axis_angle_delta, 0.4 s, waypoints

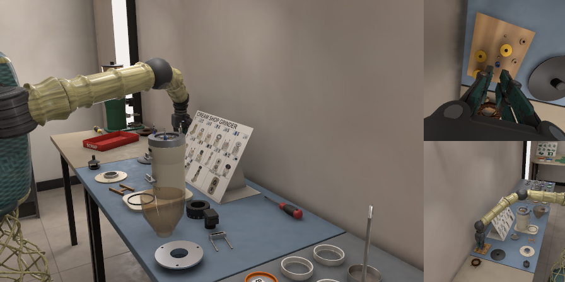R 971 -13 67, 2 7 -100, -92 40 1, 17. Base. Camera -394 -1315 594, 75 60 -27, 62 -78 -1

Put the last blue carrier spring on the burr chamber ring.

position: 0.0 0.1 -3.1; rotation: -0.08 -1.00 -0.01 0.5
base: 0.0 0.0 0.0
